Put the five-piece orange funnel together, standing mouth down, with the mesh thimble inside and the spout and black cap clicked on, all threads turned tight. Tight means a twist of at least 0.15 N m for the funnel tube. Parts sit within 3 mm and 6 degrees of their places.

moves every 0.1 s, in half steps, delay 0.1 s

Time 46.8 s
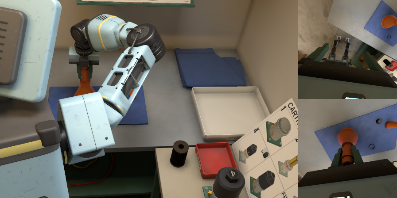C545 R461751525500600501600500504029e513668474 L399692458500600499593500536110e332667434

hold
hold
R500502500
hold
hold
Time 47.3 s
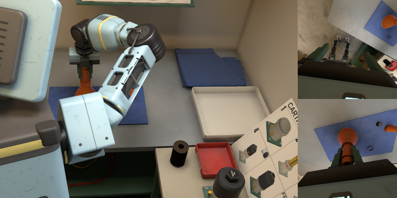C545 R461751525500600501599500512029e513668474 L399692458500600499593500536110e332667434

R500506500
R500512500500502500500
R500512500500508500500
R500512500498514501500
R500512500498518501500
R500512500500520500500
R500512500500520500500
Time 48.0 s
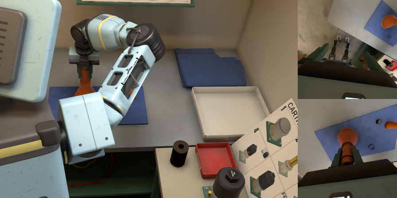C545 R461751525500600501600500503029e513667474 L399692458500600499593500536110e332667434

R500512500498518501500
hold
R500512500498504501500
hold
hold
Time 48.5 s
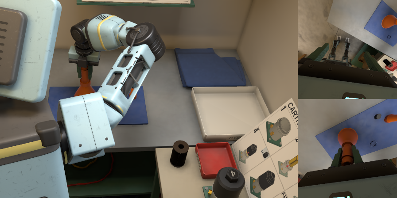C545 R461751525500600501600500491029e513667474 L399692458500600499593500536110e332667434

hold
R501512502500508500500
R501512502498544501500
R501512502498582501500
R499502503500494500500
hold
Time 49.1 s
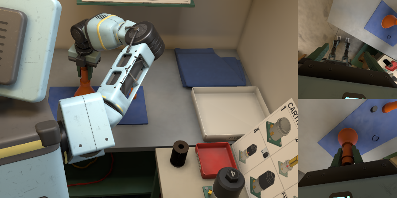C545 R461751525500600500592500461030e512666475 L399692458500600499593500536110e332667434

R501502502
hold
hold
R500508500
R500512500
R500514500500508500500
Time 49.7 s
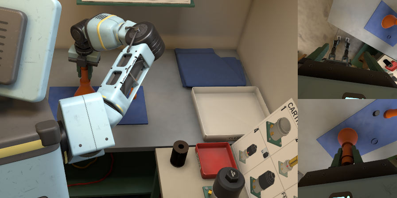C545 R461751525500600501598500481029e512666474 L399692458500600499593500536110e332666434

R500514500500516500500
R500514500500518500500
R500514500498518501500
R500514500498520501500
R501514502500522500500
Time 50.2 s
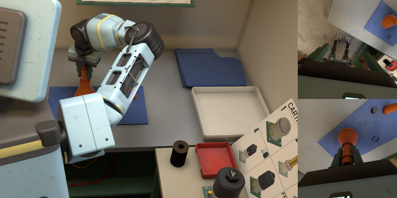C545 R461751525500600501596500471029e512666475 L399692458500600499593500536110e332667434

hold
hold
hold
R503504501
R503498501500504500521
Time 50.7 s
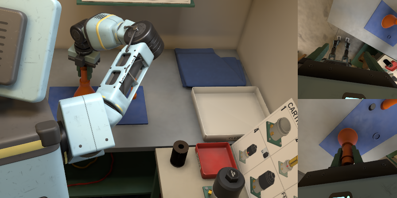C545 R461751525500600501593500463029e511666475 L399692458500600499593500536110e332667434

R500496500
hold
hold
hold
hold
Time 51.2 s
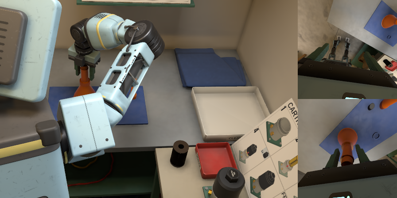C545 R461750525500600501592500461050e512665474 L399692458500600499593500536110e332667434

R501466502
R501428502498502501500
R500404500498510501500
R509406499500518500503
R541434504500522500500
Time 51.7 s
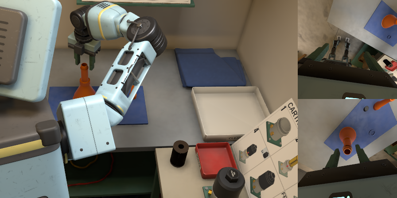C545 R461734525500600501590501457050e513660472 L399692458500600499593500536110e332667434

R579470510499524498500
R598506514497524499500
R601526515498524501504e552534480
R598540514500524500500
R594548512500522500500
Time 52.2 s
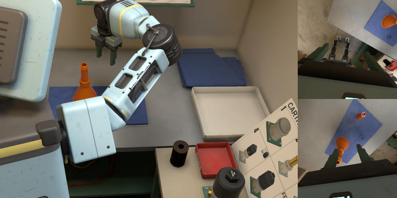C545 R481730528499600500579500439057e524661465 L399692458500600499593500536110e332667434

R594552512499522498500
R591550512499524498503
R580544512500524500500
R564536510500522500500
R537520505
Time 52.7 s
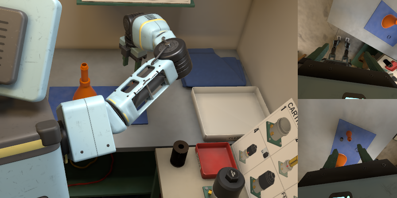C545 R506743531499600499564500423060e533670461 L399692458500600499593500536110e332667434

R513506501502504499500
hold
hold
R496532498500500500493
R494562494500500500486
